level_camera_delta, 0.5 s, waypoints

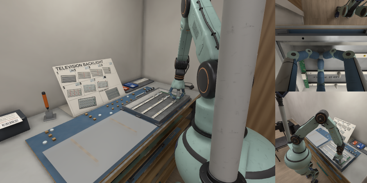R 273 419 896, 0 100 0, -93 0 -36, 12, tips 0 -14 132, 13 6 132, -12 6 132. Base. Camera 440, 1 37 93, 100 -1 0

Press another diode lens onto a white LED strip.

R469472506500506500509t500496500i503502500m496502500 B500500500
